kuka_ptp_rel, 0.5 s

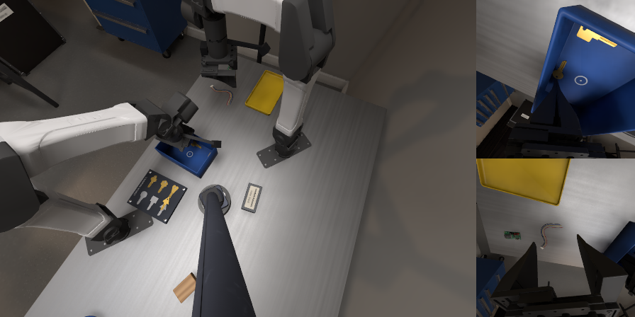R joints 21 7 93 80 91 -40, 324 -235 140, 0 -2 -100, -87 49 -2, 75. L joints 65 7 119 42 110 105, 226 -11 31, 39 -4 -92, -61 73 -29, 0. Camera -110 -25 619, 32 -16 -93, -45 -89 0

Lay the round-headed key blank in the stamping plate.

L: PTP_REL {A1 -0.04, A2 1.14, A3 1.64, A4 -2.88, A5 -0.40, A6 -0.62}
